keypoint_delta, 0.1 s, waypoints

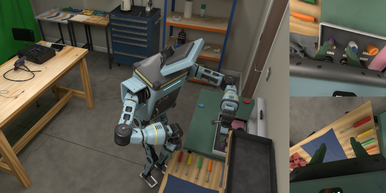R 179 1214 914, 1 100 0, 59 0 81, 70. L 539 1250 1080, 1 100 0, 36 0 93, 51. Base. Camera 2192, 0 63 77, 100 0 0

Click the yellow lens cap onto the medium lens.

R500500500 L498492558499499501500499501 B500500500
